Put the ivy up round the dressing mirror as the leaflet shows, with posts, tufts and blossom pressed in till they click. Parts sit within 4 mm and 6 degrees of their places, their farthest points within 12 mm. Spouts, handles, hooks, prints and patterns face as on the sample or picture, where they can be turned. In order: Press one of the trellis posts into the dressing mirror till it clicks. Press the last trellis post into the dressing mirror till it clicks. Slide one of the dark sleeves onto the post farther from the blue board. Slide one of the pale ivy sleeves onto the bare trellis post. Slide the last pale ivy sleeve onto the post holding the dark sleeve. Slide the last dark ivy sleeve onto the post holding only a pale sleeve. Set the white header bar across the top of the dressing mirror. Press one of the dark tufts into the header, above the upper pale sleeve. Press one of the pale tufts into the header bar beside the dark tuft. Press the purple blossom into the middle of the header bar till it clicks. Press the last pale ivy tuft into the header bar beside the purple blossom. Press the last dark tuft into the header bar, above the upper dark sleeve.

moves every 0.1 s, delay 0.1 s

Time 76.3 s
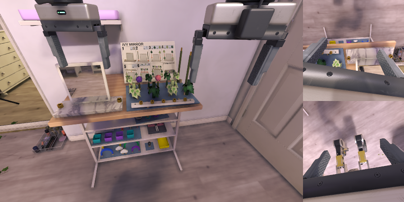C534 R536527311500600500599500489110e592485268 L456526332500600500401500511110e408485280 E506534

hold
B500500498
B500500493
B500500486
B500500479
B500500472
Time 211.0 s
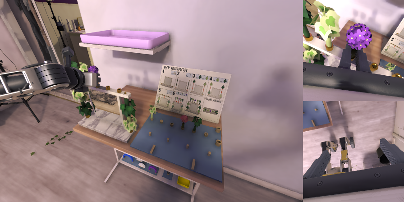C535 R601527282500600500593500464110e618499218 L440559376510545589599501488011e380533280 E521535

L500507500499500500500
L499509500497500500500
L499509500
L499509500
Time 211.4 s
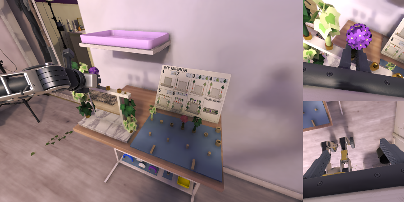C535 R601527282500600500593500464110e618499218 L440559376511545589599500488011e380533281 E521535

hold
L499505500499500501500
L500502500500500501500
L500501500
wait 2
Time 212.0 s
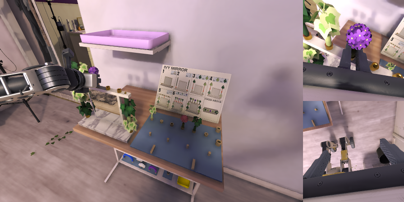C535 R601527282500600500593500464110e618499218 L440559376511545589599500488011e380533280 E521535

L500501500500500501517
hold
hold
hold
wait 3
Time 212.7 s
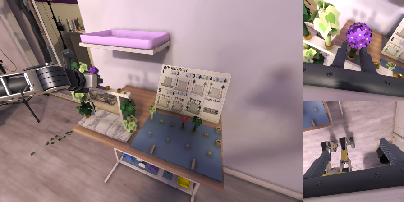C535 R601527282500600500593500464110e618499218 L440560376510545589599501488028e380533280 E521535

hold
L499497490
L498495480
L498494476
L501495478500499500500
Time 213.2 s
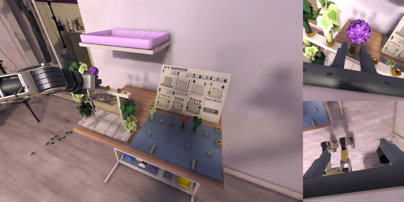C535 R601527282500600500593500464110e618499218 L440559372510545589599501488028e379534277 E521535

L510494480
L521492483500498500500
L535491488500497500500
L544492493500496500500
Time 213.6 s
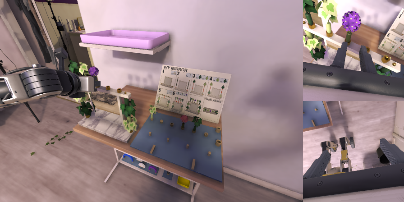C535 R601527282500600500593500464110e618499218 L444556363509545589599501490028e378534276 E521535

Re500499500 L548496498499496499500e532483555
L550501503499496499500e541481556
L550506506500496500500
L550511506500497500500
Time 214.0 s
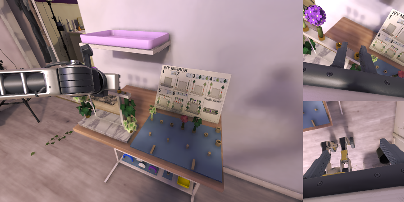C535 R601527282500600500593500464110e618499218 L464554362504545589600500496028e392527298 E521535

L549515505500497500500
L547520505500497500500
L542529506500497500500
L534537506500496500500
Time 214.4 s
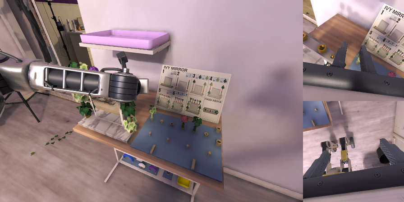C535 R601527282500600500593500464110e618499218 L485560364499545589600500501028e415526316 E521535

L526543506500496500500e538518514
Re500499500 L519547507500497500500e531521509
L513550507500497500500e525525505
L508552506500497499500e521528502
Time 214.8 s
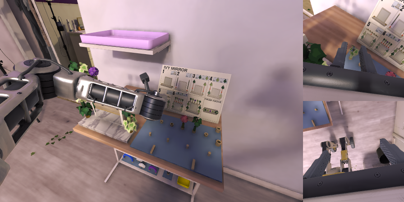C535 R601527282500600500593500464110e618499218 L497578367493545589600501507028e432534323 E521535

L506552507500497499500e519528500
L504551508500497500500e518528498
L503546508500497500500e518525497
L503540508500497500500
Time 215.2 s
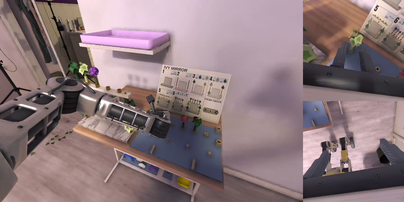C535 R601527282500600500593500464110e618499218 L500601370489545589599500512028e441546323 E521535

L502531510
L500522510499499500500
L499511507
hold
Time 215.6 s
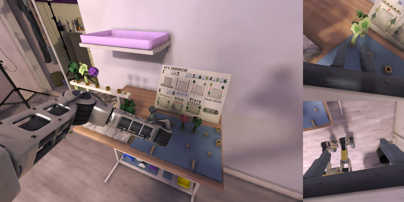C535 R601527282500600500593500464110e618499218 L501615375486545588599500516028e447554322 E521535

hold
hold
L499502509
L498505518
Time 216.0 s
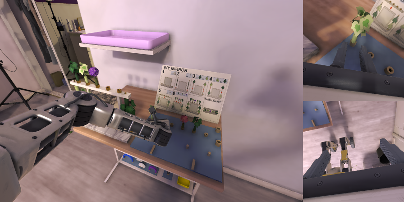C535 R601527282500600500593500464110e618499218 L501616376486546588599500516028e447555321 E521535

L497507521
L497506520500500499500
L498505517
L498504513
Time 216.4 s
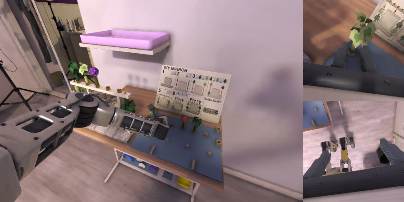C535 R601527282500600500593500464110e618499218 L500619385486546588599500516028e448556321 E521535

L499502507
hold
hold
hold
L500500500501499500480
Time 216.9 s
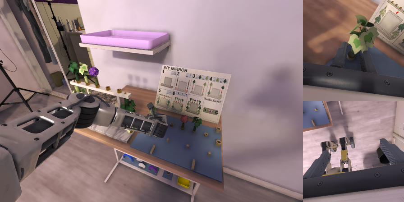C535 R601527282500600500593500464110e618499218 L499620387486546588599499516028e449556321 E521535

hold
L500500500500500500500
hold
L500500500
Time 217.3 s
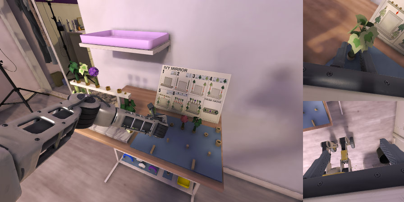C535 R601527282500600500593500464110e618499218 L499620387485545588599499517028e449556321 E521535

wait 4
L500500500500500500496
hold
hold
L501500499500501501500
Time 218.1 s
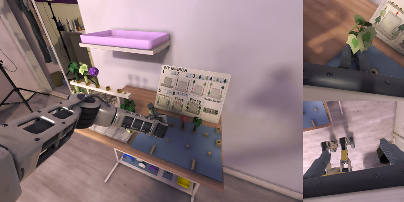C535 R601527282500600500593500464110e618499218 L499619387485545588599499517011e449556321 E521535

L501498499501501502500
L501495499
L501492500
L500488500
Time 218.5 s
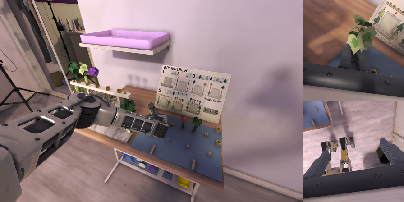C535 R601527282500600500593500464110e618499218 L500618387485544589599501516011e449556321 E521535

L500487500
L500491500
hold
hold
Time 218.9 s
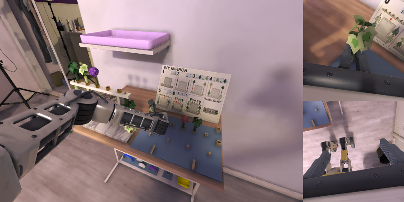C535 R601527282500600500593500464110e618499218 L500614387485544589599501516011e448554322 E521535

hold
L500493498
L502484495
L503475492e495484504
L503468490
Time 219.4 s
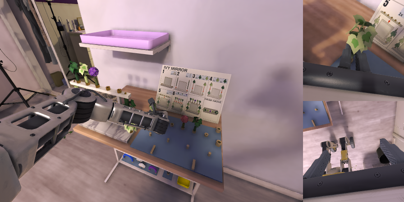C535 R601527282500600500593500464110e618499218 L500611386485544589599501516011e446552322 E521535

L501460487
L498453485
L494450485501499501500
L489450487
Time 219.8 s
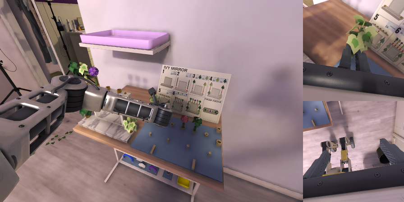C535 R601527282500600500593500464110e618499218 L500594380486544589599501516011e442543324 E521535

L481452489500499500500
Re500500499 L473455491e468474494
L465460494e462476490
L459466496
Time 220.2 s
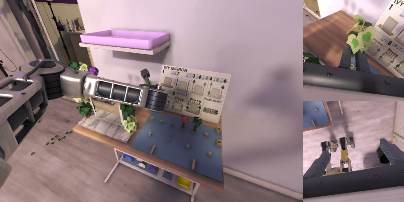C535 R601527282500600500593500464110e618499218 L493573375485544589599501516011e431532323 E521535

L456470497
L455471498
L455473497
L456476496
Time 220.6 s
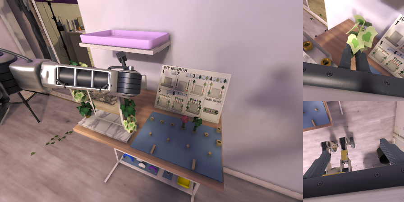C535 R601527282500600500593500464110e618499218 L474559374485544589599501517011e412526315 E521535

L460484495
L466492494
L476501495
L485506497
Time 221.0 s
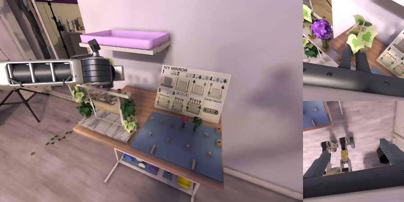C535 R601527282500600500593500464110e618499218 L457552371485544589599501517011e396526303 E521535

L493506499500499500500
hold
hold
hold
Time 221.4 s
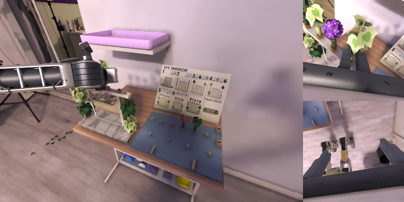C535 R601527282500600500593500464110e618499218 L453553370484543589598501517011e393528300 E521535

L500504500
L500508500
L500509500
L500507500
